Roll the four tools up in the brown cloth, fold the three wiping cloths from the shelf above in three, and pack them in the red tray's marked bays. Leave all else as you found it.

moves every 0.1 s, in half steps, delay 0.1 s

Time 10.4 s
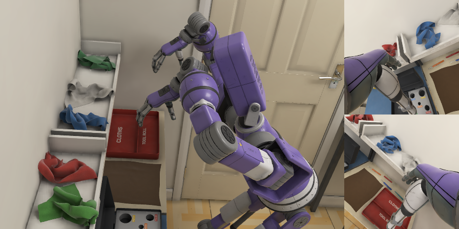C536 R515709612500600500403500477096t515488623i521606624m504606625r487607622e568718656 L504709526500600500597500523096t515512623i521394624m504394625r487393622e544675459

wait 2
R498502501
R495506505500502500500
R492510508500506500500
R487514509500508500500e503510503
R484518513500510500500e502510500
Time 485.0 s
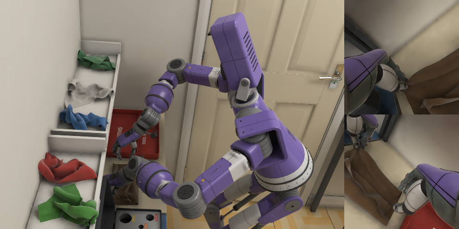C536 R475808584500600499404500472033t515523624i521571625m504571625r487571621e528737658 L464814533495600500600505493000t515462625i521448626m505450626r488453622e536749472

L512480503
L508486502
L506494501
hold
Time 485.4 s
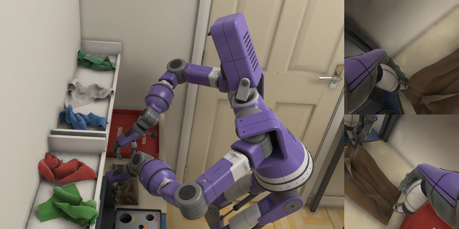C536 R475808584500600499404500472033t515523624i521571625m504571625r487571621e528737658 L467810534495600500600505493000t515462625i521448626m505450626r488453622e537748471

L500500500
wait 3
L502496500
L506492500500498498500
L509486496501498496500
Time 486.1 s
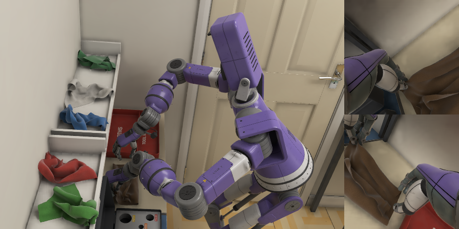C536 R475808584500600500404500472033t515523624i521571625m504571625r487571621e528737658 L468809534495600500600505493000t515462625i521448626m505450626r488453622e537748470

L512484495499500496500
L511482497499500496500e500482492
L511484497499500496500
L509488498501500496500
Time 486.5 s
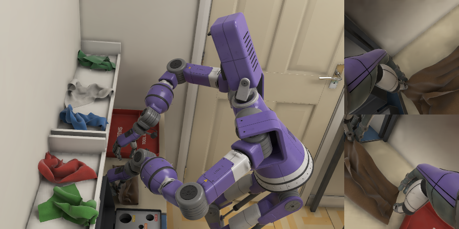C536 R475808584500600500404500472033t515523624i521571625m504571625r487571621e528737658 L470806533498600500600503494000t515462625i521448626m505450626r488453622e537746469

L507492498501500496500
L502494499
hold
hold
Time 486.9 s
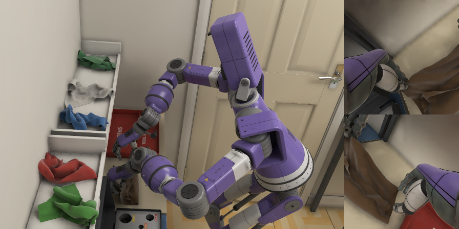C536 R475808584500600500404500472033t515523624i521571625m504571625r487571621e528737658 L471804533500600500600500494000t515462625i521448626m505450626r488453622e537744468

hold
hold
R498500500500496500500i500499500
R494502499500488500500
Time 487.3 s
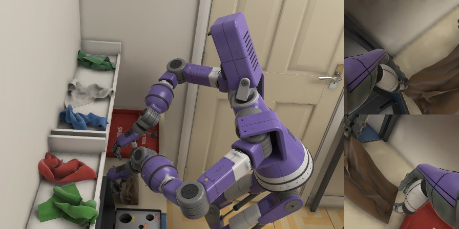C536 R475808584500600500404500471033t515523624i521571625m504571625r487571621e528737658 L471804533500600500600500494000t515462625i521448626m505450626r488453622e537744468

R492504500500482498500
R490506498500476498500
R489506495500470498500
R485506494502466500500
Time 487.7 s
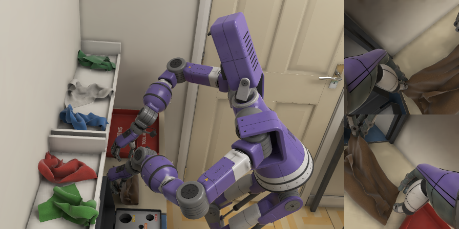C536 R474809583501600500409501458033t515523624i521570625m504571625r487571621e528736658 L471804533500600500600500494000t515462625i521448626m505450626r488453622e537744468

R485506494500466500500
R486506497500466498500
R486504497500466498500e487478486
R487506495500466500500e487478484
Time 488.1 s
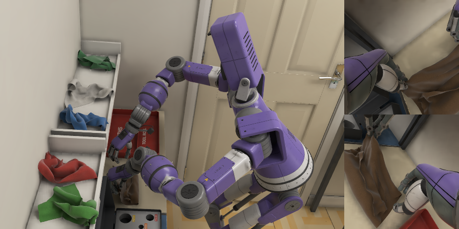C536 R471810583502600501422502437033t515523625i521570625m504571625r487571621e526734656 L471804533500600500600500494000t515462625i521448626m505450626r488453622e537744468

R485506494502466500500
R485504494502466499500
R486506497502466499500
R487508495500466498500
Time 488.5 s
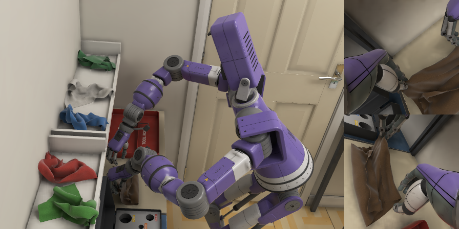C536 R468812581502600503439503421033t515523625i521570625m504571625r487571621e523731652 L471804533500600500600500494000t515462625i521448626m505450626r488453622e537744468

R489514495500466500500
R489518495500466500500
R493524496500470500500
R497526497500478500500
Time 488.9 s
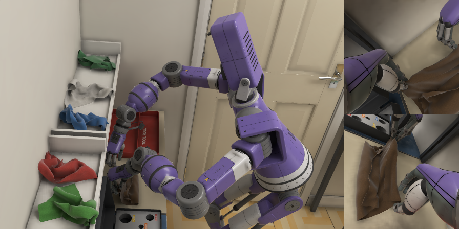C536 R466814581502600503459504409033t515523625i521570625m504571625r487571621e523737649 L471804533500600500600500494000t515462625i521448626m505450626r488453622e537744468

R499528498500486500500
R498526500
R500518500
R500508500
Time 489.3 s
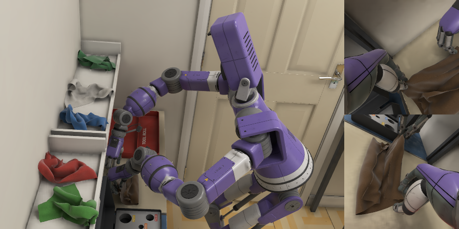C536 R465820580502600503467504406033t515523625i521570625m504571625r487571621e523743645 L471804533500600500600500494000t515462625i521448626m505450626r488453622e537744468

hold
hold
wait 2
R500498500t500501500
R502492500500504500500t500506500i500494500m500494500r500494500 L498502500
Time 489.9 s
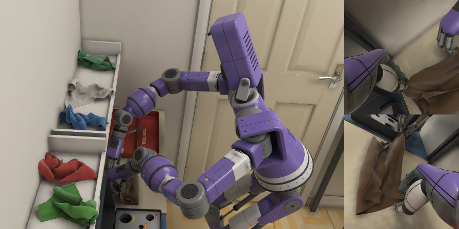C536 R465820580502600503467504406033t515523625i521570625m504571625r487571621e523743645 L471804533500600500600500494000t515462625i521448626m505450626r488453622e537744468

R502486500500510502500t500512500i500489500m500488500r500489500 L496504499
R504478499500516502500t500512500i500488500m500488500r500488500e498468516 L494506500
R504472499500522500500t500503499i500499499m500499499r500494500e496458516 L492508500
R504478499500528500500t500509497i499495498m500498499r500494500e497456514 L492510498500500502500
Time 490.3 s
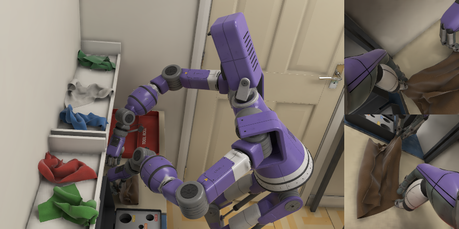C536 R466817580501600503460503408011t515534625i521559625m504560625r487560621e523740647 L470805533500600501600500494000t515462625i521448626m505450626r488453622e537744468

R507490498500532500500t499500500i499500500m500500501r500498500 L490512498
R509498496500534502500t500505499i500496500m500496500 L490512498
R510498494498536501500t501509498i500494499m500496499 L488512499
R510498494498536500500t502514495i500491497m500495498 L490512499
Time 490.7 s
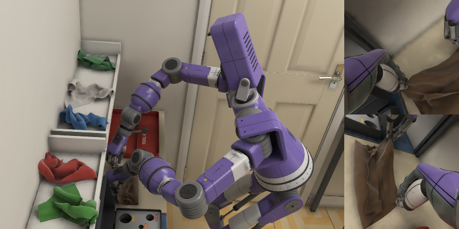C536 R467815580501600503440503420006t515537623i521558625m504559625r487557621e522732649 L468807532499600500600501494000t515462625i521448626m505450626r488453622e537746469

R510498494498534500500t500497501i500502501m500500501 L490512499500500502500
R508500494500534500500t500499500i500500501m500499500 L490510499
R510502494500536502500t499493503i500503501m500501501 L488510499
R507500496500536502500 L488510499
